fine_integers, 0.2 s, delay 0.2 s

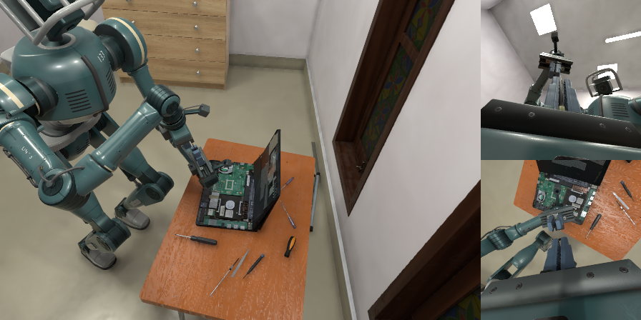R 446 13 405, 0 35 -94, 81 -55 -21, 4. L 446 59 336, -1 -33 94, -81 56 19, 9. Base. Camera 894 -559 1069, -30 64 -71, 88 47 5
44644,1316,40493,-25109,-12744,-2239,353,44551,5908,33599,3057,-1623,9323,889,0,0,0

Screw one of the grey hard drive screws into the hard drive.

44683,1536,39893,-25116,-12744,-2252,516,45093,4656,33409,3272,-1746,9370,0,-4,12,1
